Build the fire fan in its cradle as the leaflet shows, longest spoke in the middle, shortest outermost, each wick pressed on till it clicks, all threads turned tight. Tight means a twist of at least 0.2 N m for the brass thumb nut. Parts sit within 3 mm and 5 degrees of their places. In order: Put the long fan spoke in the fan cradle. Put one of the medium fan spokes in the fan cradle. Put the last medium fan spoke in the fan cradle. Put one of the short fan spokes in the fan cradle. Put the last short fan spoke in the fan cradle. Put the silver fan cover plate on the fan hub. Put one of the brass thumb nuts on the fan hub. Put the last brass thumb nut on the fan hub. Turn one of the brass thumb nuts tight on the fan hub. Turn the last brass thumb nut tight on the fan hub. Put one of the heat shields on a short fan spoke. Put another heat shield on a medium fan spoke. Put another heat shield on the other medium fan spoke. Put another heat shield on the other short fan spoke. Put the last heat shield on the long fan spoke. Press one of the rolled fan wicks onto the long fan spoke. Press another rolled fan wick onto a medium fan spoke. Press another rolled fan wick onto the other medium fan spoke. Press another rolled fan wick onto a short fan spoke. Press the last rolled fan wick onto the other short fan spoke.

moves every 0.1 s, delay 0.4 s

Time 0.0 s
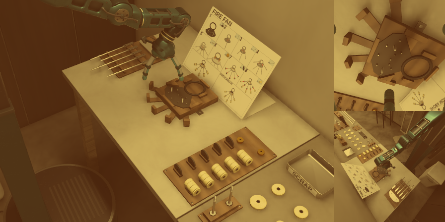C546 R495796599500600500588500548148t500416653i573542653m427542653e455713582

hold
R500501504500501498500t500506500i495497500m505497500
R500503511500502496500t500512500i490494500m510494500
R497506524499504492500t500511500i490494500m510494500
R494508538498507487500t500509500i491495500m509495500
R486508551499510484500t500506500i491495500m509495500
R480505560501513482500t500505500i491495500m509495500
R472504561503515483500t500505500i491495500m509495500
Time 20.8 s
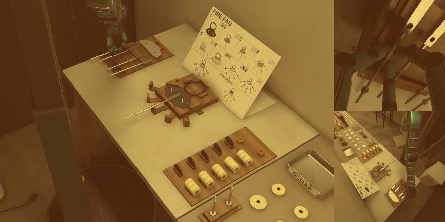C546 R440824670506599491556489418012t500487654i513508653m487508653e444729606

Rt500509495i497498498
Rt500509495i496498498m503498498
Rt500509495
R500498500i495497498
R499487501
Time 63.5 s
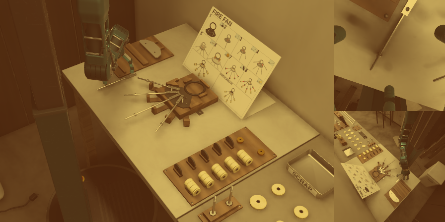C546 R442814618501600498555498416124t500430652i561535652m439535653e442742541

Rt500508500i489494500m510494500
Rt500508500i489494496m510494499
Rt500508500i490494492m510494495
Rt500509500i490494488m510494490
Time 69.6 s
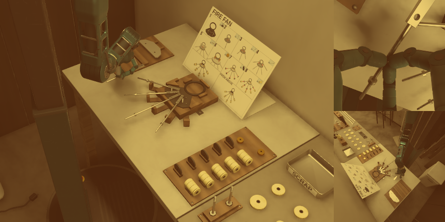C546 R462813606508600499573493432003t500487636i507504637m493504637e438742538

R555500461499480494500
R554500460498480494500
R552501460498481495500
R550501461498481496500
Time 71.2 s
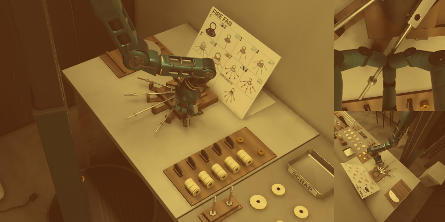C546 R521818562509599507600491501002t500487636i507504637m493504637e471738551

hold
hold
R501499501
hold
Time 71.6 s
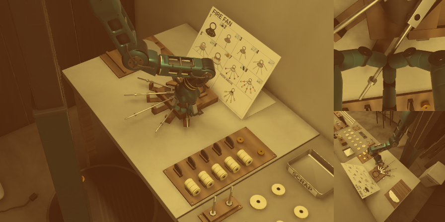C546 R521818562509599507600491501002t500487636i507504637m493504637e471738551

hold
hold
R499503498
R499507497501499501500
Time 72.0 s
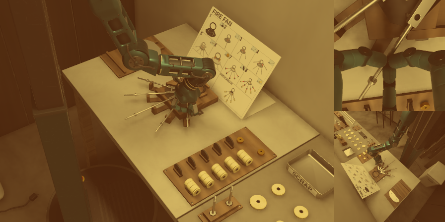C546 R521818562509599507600491501002t500487636i507504637m493504637e472738551

R498508497
R500506499
R499505499
R500504500
R500505500
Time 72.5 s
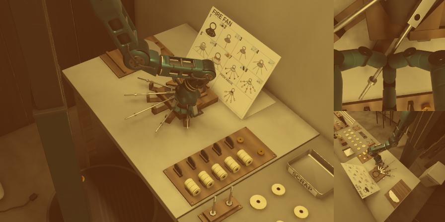C546 R521820561508599508600492502002t500487636i507504637m493504637e473737551

R500504500
hold
hold
hold
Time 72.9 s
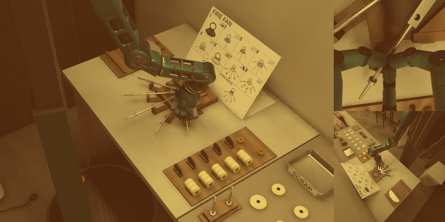C546 R521822561508599508600492502002t500487636i507504637m493504637e474737551

hold
R500500500
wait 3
Rt500505497i494497495m505497495
Rt500501498i500500497m499500497
Rt500496500i506504499m493504499
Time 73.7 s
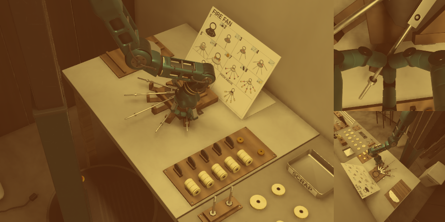C546 R521823561508599508600492502002t500487636i507504637m493504637e474737551

Rt500495500i509505499m491505500
Rt500495501i509505500m491505501
Ri505503501m495503501
hold
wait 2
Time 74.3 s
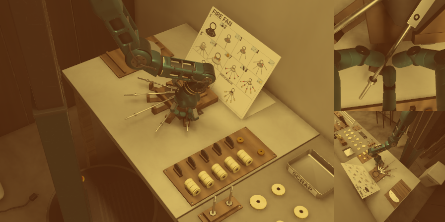C546 R521823561508599508600492502019t500482636i515509636m485509636e474737551

hold
R499496499
R499492499
R500489500499500497500
R502487501497500493500
R503484501496501490500
R504482501496501488500
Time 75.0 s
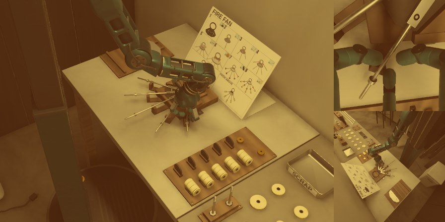C546 R521821561508599508600492502021t500481636i516509636m484509636e473737551

R503484501497500490500
R502489501498500493500
R501495501
hold
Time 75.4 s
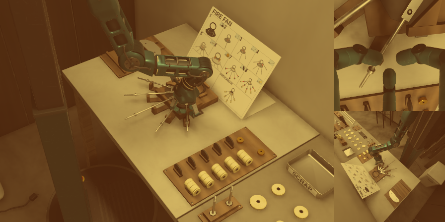C546 R522815561521598504598479502021t500481636i516509636m484509636e464740551

R500500500
hold
hold
Rt500493507i506504507m494504507
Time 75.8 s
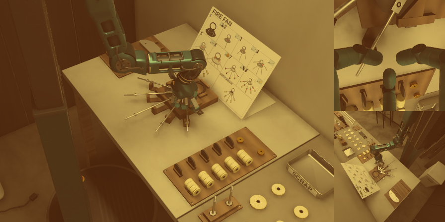C546 R523812561527596502596473502021t500481636i516509636m484509636e460741551

Rt500477515i524514516m476514516
Rt500454517i541523517m459523517
Rt500448510i548528509m452528509
Rt500461502i533519501m467519501
Rt500477497i520512497m480512497
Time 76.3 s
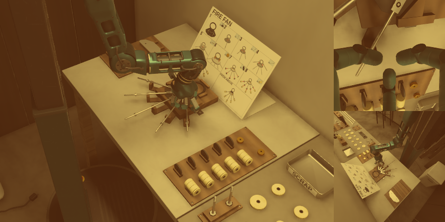C546 R523812561527596502596473502037t500473644i523513644m477513644e460741551

Rt500490498
Rt500495499
hold
hold
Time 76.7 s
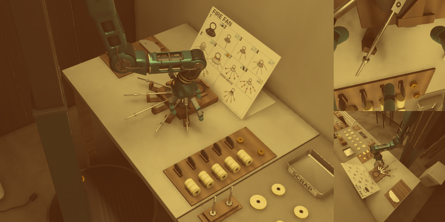C546 R523812561527596502596473502142t500421653i569540653m431540653e460741551

R503489502501500495500t500506500i497499500m503498500
R506477508502501490500t500512500i493496500m508495500
R508473523503503491500t500512500i490494500m511494500
R509476539503505494500t500509500i490494500m510494500
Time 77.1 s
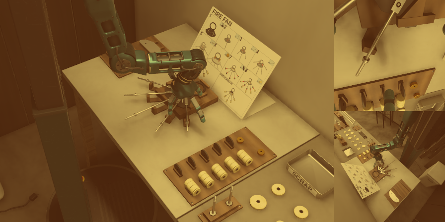C546 R523812561527596502596473502148t500416652i573542652m427542652e460741551

R510480552503506497500t500506500i490494500m510494500
R509483558504506499500t500505500i490494500m510494500
R507484561505507501500t500505500i496498500m505497500
R504483562505507502500t500506500i496498500m504498500
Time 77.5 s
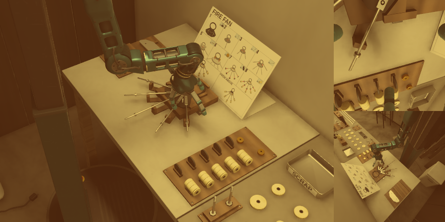C546 R526802570537593504593463497127t500429653i563536653m438536652e457741552

R498482563504507503500t500501500i499499500
R491482563504507504500i493496500m508496500
R485483562504507506500t500499500i499499500m501499500
R481484561504506506500t500502500
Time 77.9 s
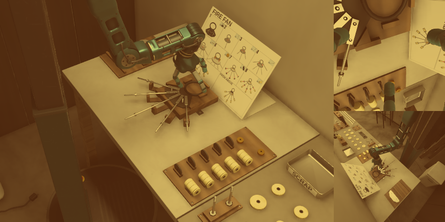C546 R529795595538593504592463486110t500435653i555532653m446531652e465739559

R478484560503506507500t500506500i496498500m502499500
R474484558502506508500t500504500i501500500m498501500
R470483556502506508500
R466484554502506508500
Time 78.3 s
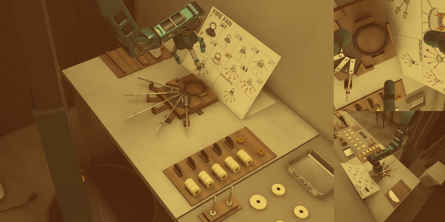C546 R525789617532594505592470476104t500435653i551530653m450529652e471734571

R463484552501505508500
R460484550500505509500
R458484547500505509500
R456484544500505510500
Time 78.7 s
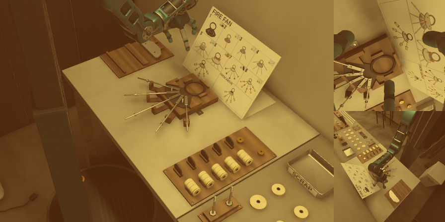C546 R512781644522598504592481466103t500440653i552530653m448530652e473728585

R457483539499504509500
R461483532499503508500
R472488521499502506500
R483493512499502504500
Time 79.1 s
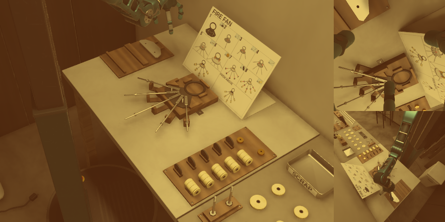C546 R496776661511599503591491461104t500440653i552530653m448530652e472720598

R491496506
R494496504
R496498502501500501500
hold
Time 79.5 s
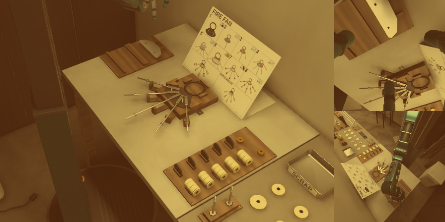C546 R482770673501600500590499457104t500440653i552530653m448530652e469714606

R500500500
hold
hold
hold
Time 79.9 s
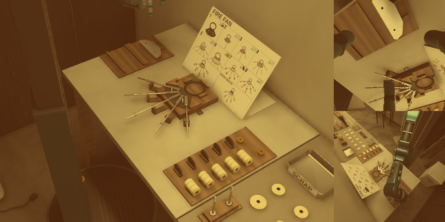C546 R479769675500600500590500456104t500440653i552530653m448530652e469714606

R500501500
R500506500e500505501
R500512500e500511501
R500518500e500518501
R500522500e500521500
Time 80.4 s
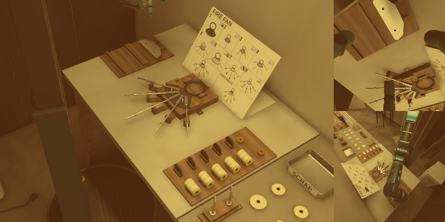C546 R480769675500600500590501456104t500440653i552530653m448530652e469714606

R500526500e500522500
R500526500e500521500
R500522500e500520501
R500519500e500520500
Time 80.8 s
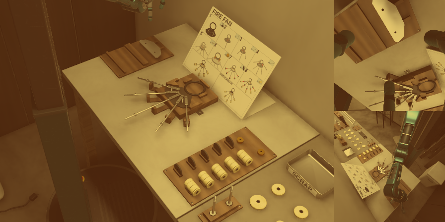C546 R480776675500600500590500456104t500440653i552530653m448530652e469720607

R500519499e500520500
R500519499e500520500
R500518500e500520501
R500520500e500520501
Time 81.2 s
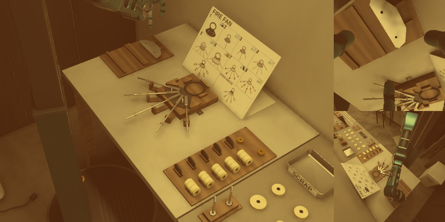C546 R480787675500600500590500456104t500440653i552530653m448530652e469729607

R500520500e500520501
R500520500e500520500
R500520500e500520501
R500520500e500520501
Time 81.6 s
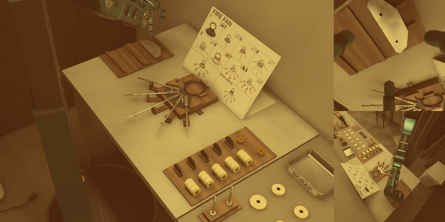C546 R480795675500600500590500456104t500440653i552530653m448530652e469737606

R500520500e500520501
R500519500e500520500
R500519500e500520500
R500518499e500520500
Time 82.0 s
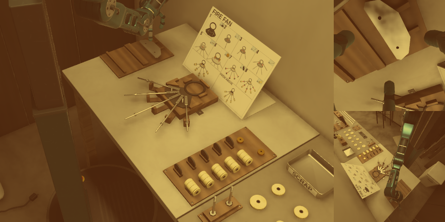C546 R480802675500600500590500456104t500440653i552530653m448530652e469745607

R500515499e500520500
R500510500e500516501
hold
hold
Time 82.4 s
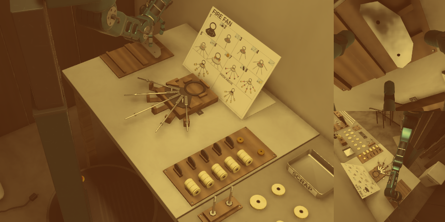C546 R480810675500600500590500456104t500440653i552530653m448530652e469753606

hold
hold
R501510499
R501520500
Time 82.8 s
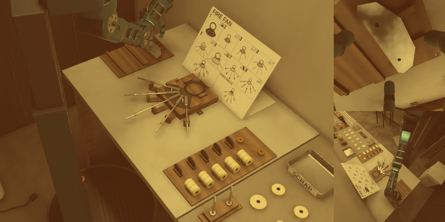C546 R480812675500600500590500456104t500440653i552530653m448530652e469758607

R501523500
R500520500
R500516500
R500513499
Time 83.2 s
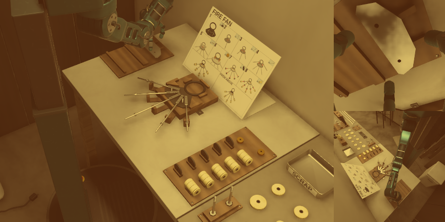C546 R480818675500600500590500456104t500440653i552530653m448530652e469757607

R500507500
hold
hold
hold
